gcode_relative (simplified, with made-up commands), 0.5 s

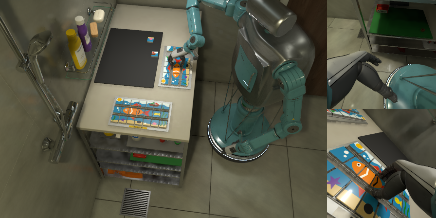R 427 -277 824, 0 -1 -100, 91 -41 0, 35, tips 15 21 125, 21 71 125, 4 71 125. L 213 190 472, -42 -51 -75, -87 -3 50, 96, tips 15 12 123, 21 -106 124, 4 -106 125. Base. Camera 882 861 2219, -17 -52 -84, -95 31 0

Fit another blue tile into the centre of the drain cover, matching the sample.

T1 G91 G1 X-1.0 Y0.0 Z10.5 A0.0 B0.0 C0.0 S41.0
T1 M100 (thumb) -1.1 -14.2 2.0
T1 M100 (index) 0.2 8.0 0.8
T1 M100 (middle) -0.1 6.7 1.4
